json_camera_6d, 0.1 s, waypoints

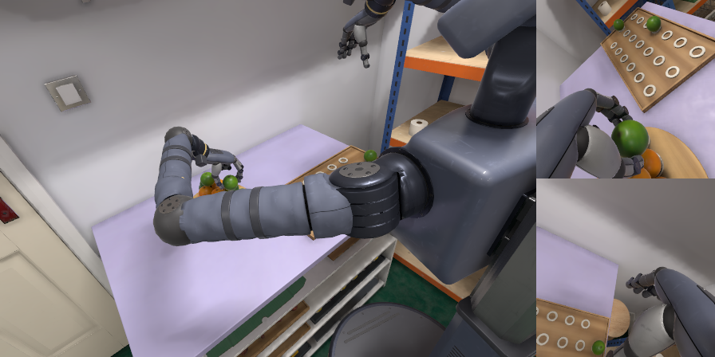R 246 -346 803, 11 78 62, -38 -54 75, 96, tips 15 -12 123, 21 106 124, 4 106 125, -13 107 122, -28 104 102. L -126 10 907, 12 78 61, -84 41 -36, 42, tips 15 -18 124, 23 -76 125, 6 -76 125, -10 -43 56, -22 -42 51. Base. Camera 706, -11 -78 -62
{"right": {"position": [0.246, -0.346, 0.803], "rotation": [-0.919, 0.319, -0.233, -0.378, -0.540, 0.752], "gripper": 0.096, "thumb": [0.015, -0.012, 0.123], "index": [0.021, 0.106, 0.124], "middle": [0.004, 0.106, 0.125], "ring": [-0.013, 0.107, 0.122], "little": [-0.028, 0.104, 0.102]}, "left": {"position": [-0.126, 0.010, 0.907], "rotation": [0.531, 0.473, -0.703, -0.839, 0.411, -0.357], "gripper": 0.042, "thumb": [0.015, -0.018, 0.124], "index": [0.023, -0.076, 0.125], "middle": [0.006, -0.076, 0.125], "ring": [-0.010, -0.043, 0.056], "little": [-0.022, -0.042, 0.051]}, "base": [0.000, 0.000, 0.000]}

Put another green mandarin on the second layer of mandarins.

{"right": {"position": [0.246, -0.346, 0.803], "rotation": [-0.919, 0.318, -0.233, -0.378, -0.539, 0.753], "gripper": 0.096, "thumb": [0.015, -0.012, 0.123], "index": [0.021, 0.106, 0.124], "middle": [0.004, 0.106, 0.125], "ring": [-0.013, 0.107, 0.122], "little": [-0.028, 0.104, 0.102]}, "left": {"position": [-0.155, 0.007, 0.910], "rotation": [0.536, 0.478, -0.696, -0.837, 0.410, -0.363], "gripper": 0.028, "thumb": [0.016, -0.035, 0.121], "index": [0.023, -0.067, 0.124], "middle": [0.006, -0.067, 0.123], "ring": [-0.011, -0.043, 0.056], "little": [-0.021, -0.041, 0.052]}, "base": [0.000, 0.000, -0.001]}
